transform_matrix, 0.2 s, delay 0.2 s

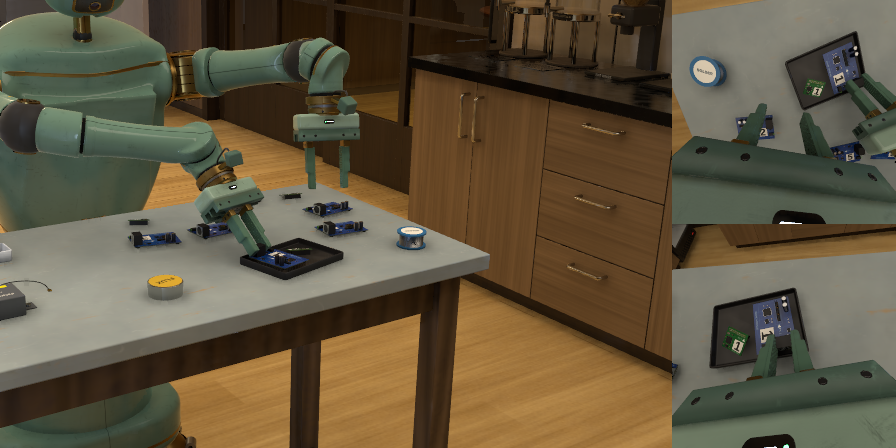R 722 68 30, 69 18 -70, 25 -97 0, 20. L 705 225 118, 22 -8 -97, -37 -93 -1, 48. Camera 2088 -771 594, -77 56 -31, 58 81 3
right matrix: 0.674 0.252 0.694 0.722 0.176 -0.968 0.181 0.068 0.717 0.000 -0.697 0.030; gripper: 0.020
left matrix: 0.903 -0.371 0.216 0.705 -0.362 -0.929 -0.079 0.225 0.230 -0.007 -0.973 0.118; gripper: 0.048

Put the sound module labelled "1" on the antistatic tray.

right matrix: 0.674 0.254 0.693 0.723 0.177 -0.967 0.182 0.069 0.717 0.000 -0.697 0.028; gripper: 0.009
